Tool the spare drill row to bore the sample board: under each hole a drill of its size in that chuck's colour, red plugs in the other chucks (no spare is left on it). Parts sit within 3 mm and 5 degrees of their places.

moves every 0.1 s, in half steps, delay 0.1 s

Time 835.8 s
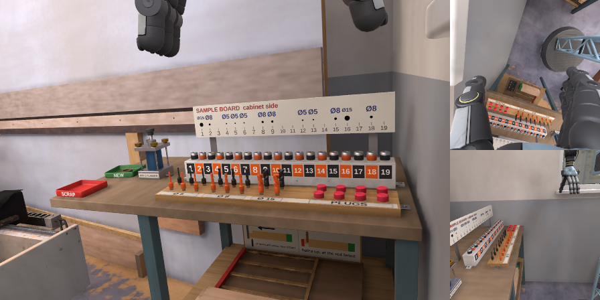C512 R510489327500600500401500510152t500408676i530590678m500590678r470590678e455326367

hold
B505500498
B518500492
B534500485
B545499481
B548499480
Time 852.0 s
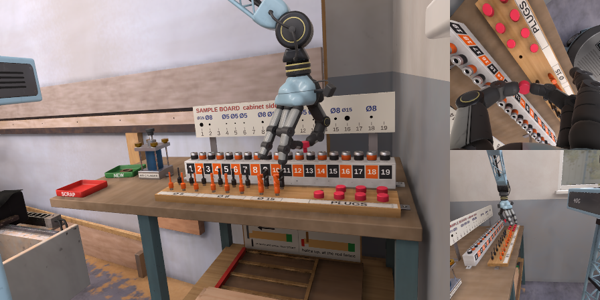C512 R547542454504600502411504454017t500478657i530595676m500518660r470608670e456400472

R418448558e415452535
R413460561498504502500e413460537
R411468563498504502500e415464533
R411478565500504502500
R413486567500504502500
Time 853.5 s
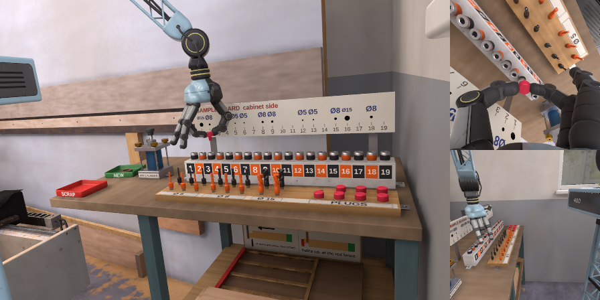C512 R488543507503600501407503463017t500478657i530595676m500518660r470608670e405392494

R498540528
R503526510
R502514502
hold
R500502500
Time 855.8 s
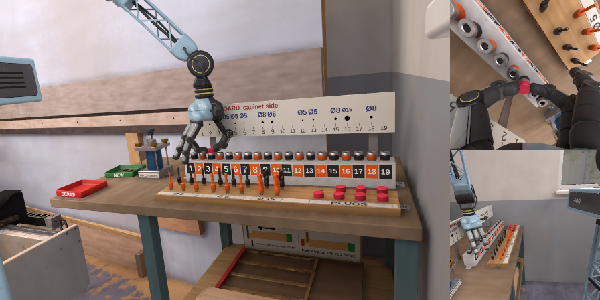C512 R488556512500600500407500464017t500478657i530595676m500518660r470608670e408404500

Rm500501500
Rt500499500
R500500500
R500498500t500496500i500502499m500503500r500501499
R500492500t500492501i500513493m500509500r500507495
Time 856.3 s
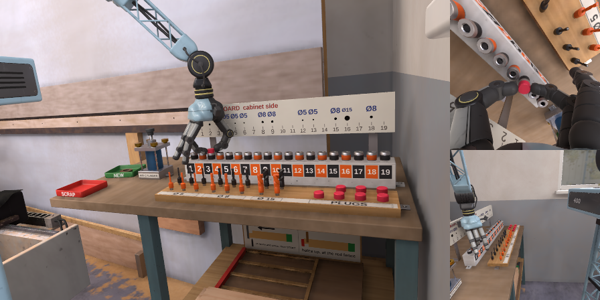C512 R488556512500600500407500464021t500475658i530595676m500520660r470608670e408404500

R502480496t500491500i500517491m500511500r500511492
R509470489t500496500i500521487m500506500r500509493
R529474465500496500500i500517489r500506495
R552484440500492500500t500501500i500511492r500505496
R569494418500490500500i500506495r500507494
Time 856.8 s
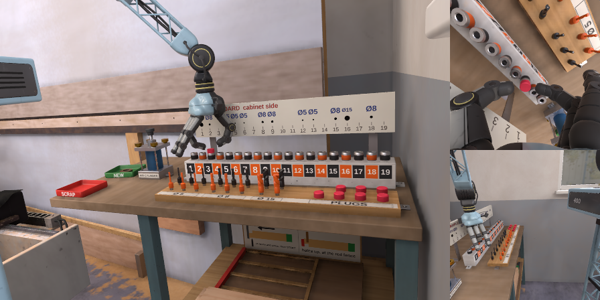C512 R491551509500600500407500463038t500468657i530618663m500529660r470614666e409401498

R574500413500488500500i500503497r500506495
R572504410500486500500r500505496
R574506413500486498500r500508493
R576508411500486498500r500505496
R574510411500484498500r500503497e577510466
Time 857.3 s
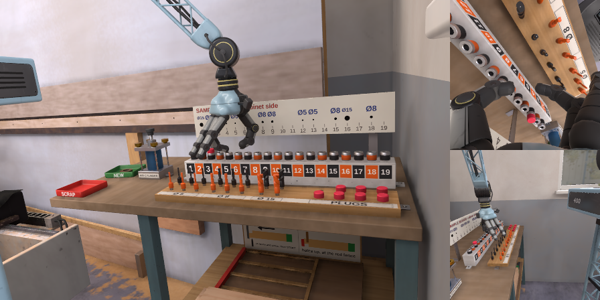C512 R509551487500600501412501453037t500469658i530624657m500529660r470622660e428399490

R574512413500482498500
R572514412500484498500
R574516413500484498500
R574518413500484498500
R574518413500484498500
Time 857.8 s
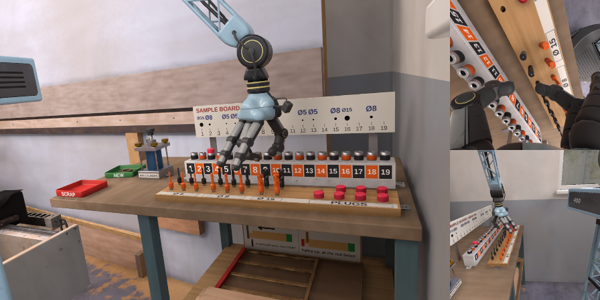C512 R529555465501600501420502440037t500469658i530624657m500529660r470624657e449402479

R572520412500486498500
R570526414502486500500
R567532418502488500500
R559536433500490498500
R541538451500490498500
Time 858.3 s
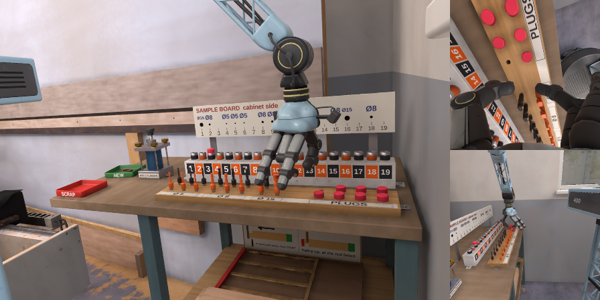C512 R547561442501600502429502430037t500469658i530624657m500529660r470625657e469409465

R521532475
R507524489
R502512500
R498506502
hold
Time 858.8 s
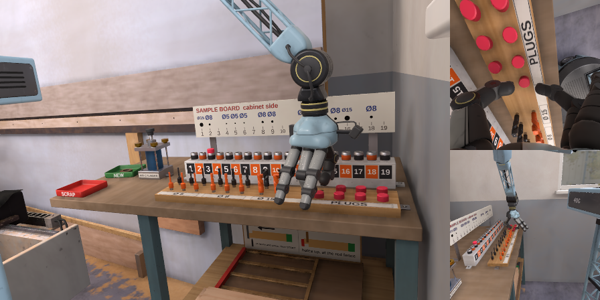C512 R553569435502600502432503427037t500469658i530624657m500529660r470625657e476416460

hold
hold
R500510500t500502500m500498500
R502520500t500505500m500495500
R502524500m500495500
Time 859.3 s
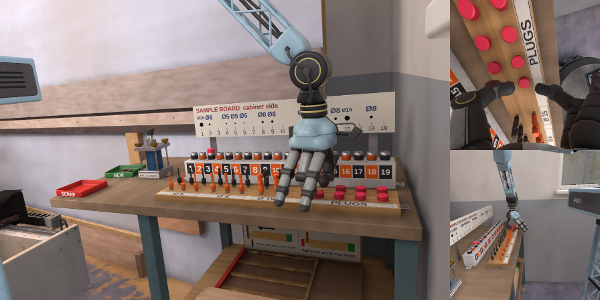C512 R553571435502600502432503427034t500470658i530624657m500527660r470625657e477417460

R500520500t500504500m500495500
R500512500t500503500m500495500
R500506500m500495500
Rt500503500m500495500
Rt500503500m500495500
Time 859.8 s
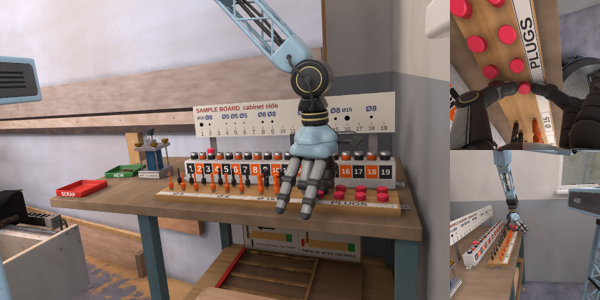C512 R553574435502600502432503427023t500475658i530624657m500520660r470625657e478419459

Rt500499500m500499500
R500498500t500505497i500497503m500491495r500497503
R500478500t500510494i500494505m500483490r500493506e489486507
R497454506t500515492i500493506m500477486r500493506
R484436528500504500500i500492506m500479488r500492506
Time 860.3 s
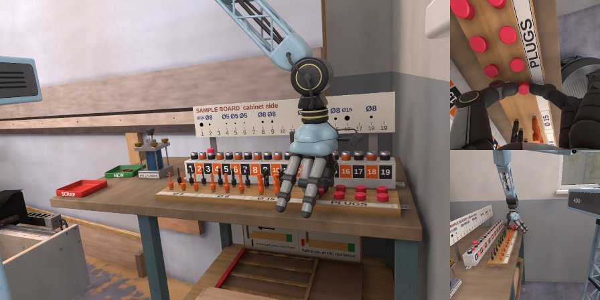C512 R554571435502600502432503427018t500476657i530620661m500517658r470620661e477419460

R469430550500508500500t500515493i500492506m500478488r500492506
R458438575500512500500i500492506r500492506
R449448586500514500500i500492505r500492505
R446456594498516500500i500492505m500477487r500492505
R445460596500518500500i500492505r500492505
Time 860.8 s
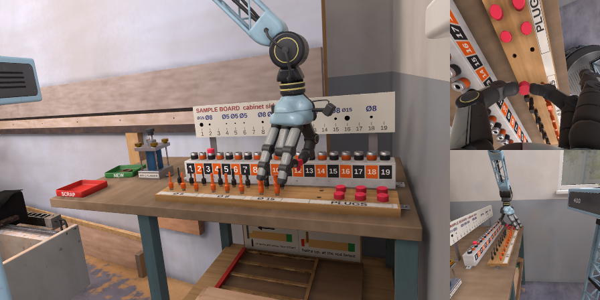C512 R544556452503600502425504433017t500477657i530608669m500517659r470608669e464406469

R443466598500518502500i500492505r500492505
R445470598500518502500i500492504r500494503
R445474600500518502500
R443478599500518500500
R443484599500516500500i500497501r500497501e423504549
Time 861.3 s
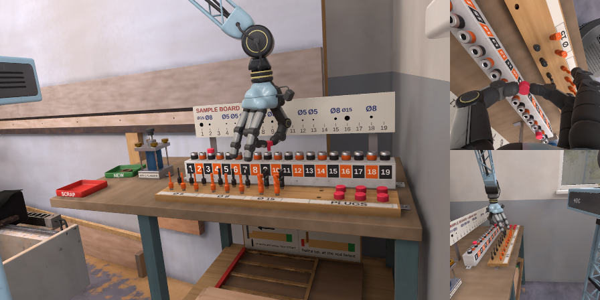C512 R528547480503600502414503448017t500477657i530597675m500517659r470599675e440400484

R443492598500514500500
R453508583500512500500r500496501
R464520562500510500500
R482526532
R494522513
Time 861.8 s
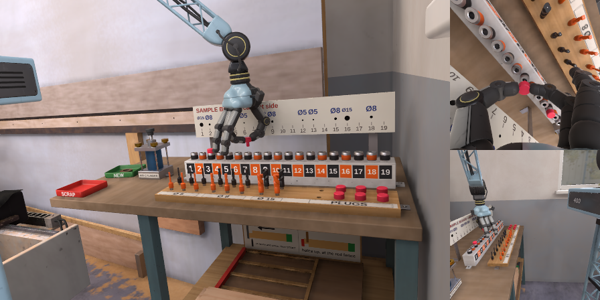C512 R518548498503600501410503457017t500477657i530595676m500517659r470594676e428404493

R500514500
R500506498
R500502500
hold
R500500500500502500500
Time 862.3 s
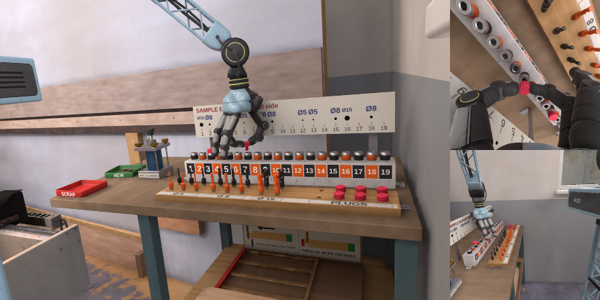C512 R517551499503600501410503457017t500477657i530595676m500517659r470594676e428406494

hold
hold
hold
R502502496
R503506494
R502510496
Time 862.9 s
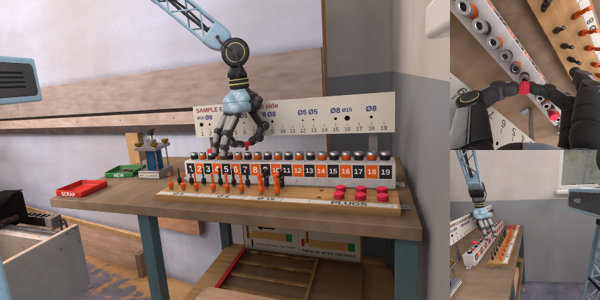C512 R517551499503600501409503458017t500477657i530595676m500517659r470594676e428406494

R500512500
R500510500
R500510500
R500512500
R500512500
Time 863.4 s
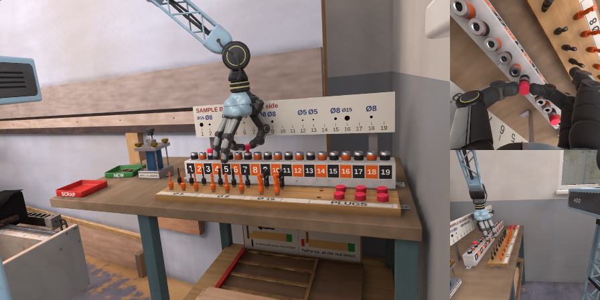C512 R518554498503600501409503458017t500477657i530595676m500517659r470594676e429408494

R500508500
hold
hold
R500502498t500512494m500480489
Rt500505498m500491496
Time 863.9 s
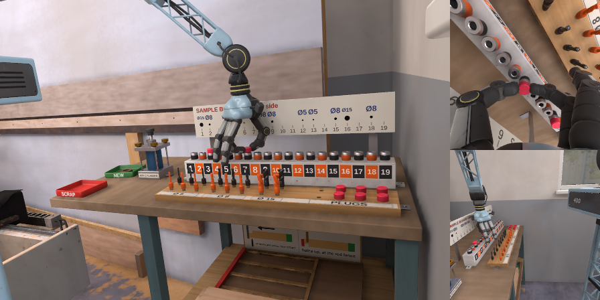C512 R518556498503600501409503458017t500477657i530595676m500517659r470594676e430409494

Rt500499500m500499500
Rm500500499
Rt500499500m500500499
hold
R500498500t500498500i500502499m500502500r500502499
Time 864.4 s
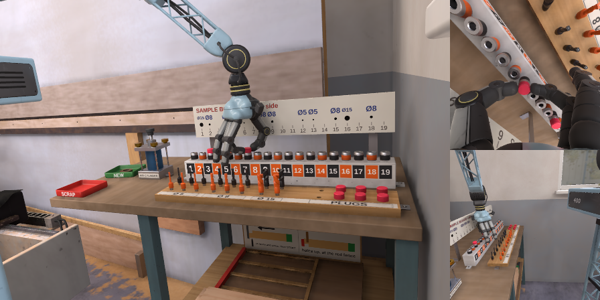C512 R518556498503600501409503458021t500475657i530595676m500519659r470594676e430409494

R500494500t500494501i500509496m500507501r500509496
R502482498t500490502i500516491m500511501r500519490
R505470495t500494500i500517490m500508500r500517490
R524470473t500498500i500516489m500503500r500516490
R545478449t500501500i500513491r500512491
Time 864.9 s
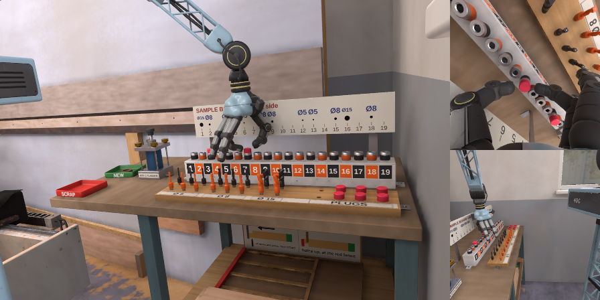C512 R518552497503600501409503458038t500468658i530611667m500529660r470612667e430406493

R566488430i500510492r500510492
R570494424i500506495
R571500420
R571502420i500505496e565518468
R571508420r500501499
